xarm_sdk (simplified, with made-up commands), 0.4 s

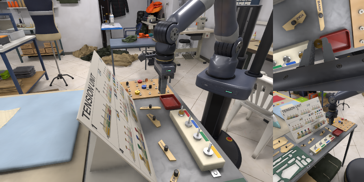R 545 -103 109, -1 0 -100, -64 -77 1, 19. Base. Camera 1023 185 419, -64 -58 -50, -66 75 -2
arm.set_servo_cartesian([545.4, -102.9, 109.4, 179.7, 0.1, -39.8])
arm.set_gripper_position(149)
base.move(0.0, 0.0, 0.0)

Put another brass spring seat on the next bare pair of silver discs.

arm.set_servo_cartesian([571.5, -7.0, 119.7, 179.7, 0.4, -39.1])
arm.set_gripper_position(103)
base.move(0.0, 0.1, 0.0)
